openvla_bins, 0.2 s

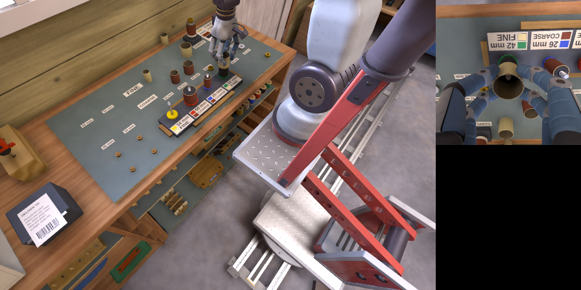R 23 -329 762, -1 49 87, -67 65 -37, 21, tips 19 -19 146, 18 18 146, -18 19 146, -18 -19 146. Base. Camera 1444, 1 -49 -87

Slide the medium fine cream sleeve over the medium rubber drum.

128 130 132 128 128 128 13 128 128 128 128 128 128 128 128 128 128 128 128 128 128 128
